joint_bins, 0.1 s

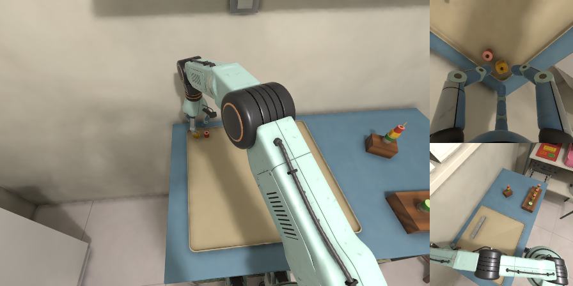R joints -19 50 52 -3 68 -83, 608 212 882, 0 0 -100, -22 97 0, 41, tips 0 -29 147, 24 14 147, -24 14 147. Torso joints 228. Base. Camera 50 201 1469, 61 -7 -79, -11 -99 0

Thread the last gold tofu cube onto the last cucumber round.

128 128 127 128 129 113 74 128 128 128 128 128 128 128 128 128 128 128 128 128
